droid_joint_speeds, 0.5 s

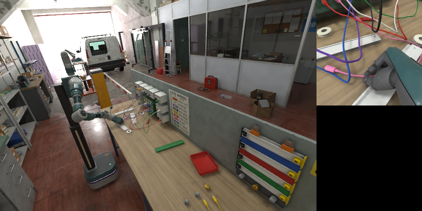R joints -18 53 -34 112 -25 -49 140, 388 -258 876, 46 37 -81, 59 -80 -3, 0, tips 15 39 125, 16 53 126, 6 44 67, -10 40 60, -21 40 54. Torso joints 885. Base. Camera 87 -1814 1763, 40 80 -44, 86 -49 -11

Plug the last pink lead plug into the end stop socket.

[-0.30, -0.02, 0.18, 0.31, -0.36, -0.53, 0.22, 1.00, 0.000, 0.000, 0.000, 0.000, 0.000, 0.000, 0.000, 0.002, -0.007, -0.001, 0.003, -0.006, -0.001, 0.002, -0.005, 0.001, 0.000, 0.000, 0.000]
